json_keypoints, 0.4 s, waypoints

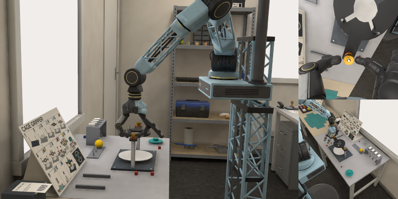R 539 330 157, 1 -1 -100, -98 -17 -1, 36, tips 0 -31 157, 30 125 157, 0 29 160, -30 125 156. Base. Camera 515 1873 574, -3 -99 -15, -100 2 3
{"arm": {"points": [537.8, 330.5, 277.0, 566.6, 334.7, 157.3, 511.3, 325.0, 156.8], "thumb": [0.0, -30.7, 157.4], "index": [30.3, 124.9, 156.7], "middle": [0.0, 28.7, 160.2], "ring": [-30.3, 124.9, 156.5]}, "base": [0.0, 0.0, 0.000]}

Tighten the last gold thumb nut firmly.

{"arm": {"points": [536.4, 329.6, 277.0, 561.5, 343.9, 157.2, 513.9, 314.8, 156.7], "thumb": [0.0, -30.6, 157.5], "index": [30.3, 125.0, 156.6], "middle": [0.0, 28.5, 160.2], "ring": [-30.3, 124.7, 156.7]}}
